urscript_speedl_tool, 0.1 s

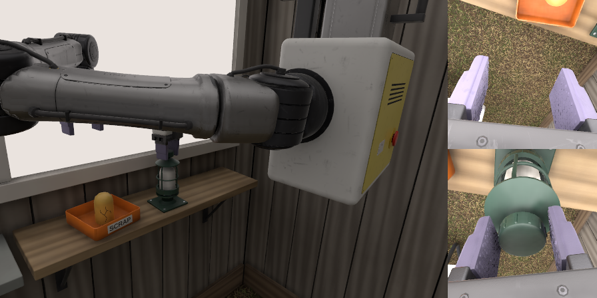R -166 285 870, 0 100 0, 40 0 92, 49. L -329 163 665, 0 100 0, 59 0 81, 62. Base. Camera 464, 2 29 96, 100 -6 0

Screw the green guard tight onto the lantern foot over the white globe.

speedl(in_tool([0.000, 0.000, 0.000, 0.00, 0.00, 0.00]), a=5) # right
rq_move(231) # right
speedl(in_tool([0.000, 0.000, 0.000, 0.00, 0.00, 0.00]), a=5) # left
rq_move(88) # left
set_base([0.000, 0.000, 0.00])
